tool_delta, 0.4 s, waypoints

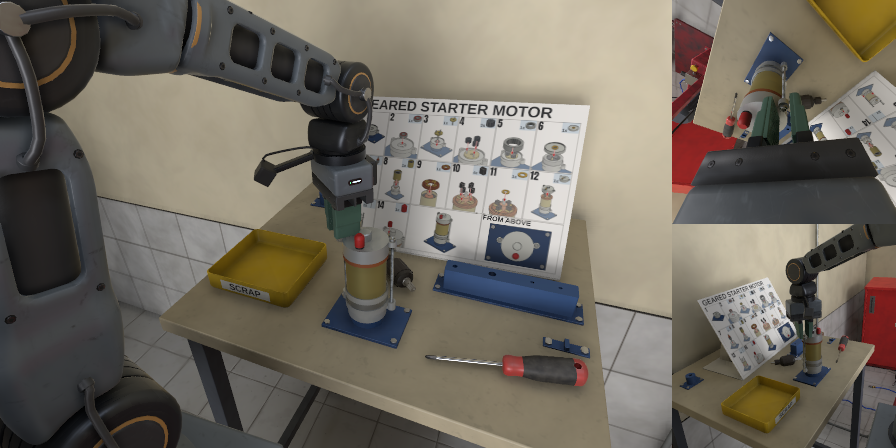R -6 304 507, 0 100 0, -38 0 93, 17. Base. Camera 471, -3 51 86, 100 6 0

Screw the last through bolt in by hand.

R500500500500501388500 B500500500
